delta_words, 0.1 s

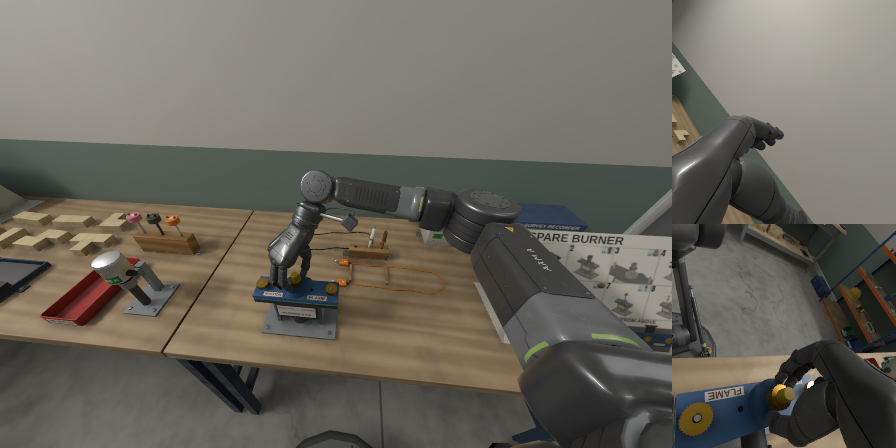R -93 432 328, 0 100 0, -70 0 -72, 31, tips 14 24 124, 23 70 125, 7 70 125, -10 40 66, -21 39 59. L -264 -19 187, 50 8 86, 84 19 -50, 96, tips 15 12 123, 21 -106 124, 4 -106 125, -13 -107 122, -28 -104 102. Base. Head -15 38. Camera 1428, 0 63 78, 100 -1 0

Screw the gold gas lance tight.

R left 1 ccw 22 close 5t501504501i500497501m500495500r500500500l500500501 L left 1 B500500500
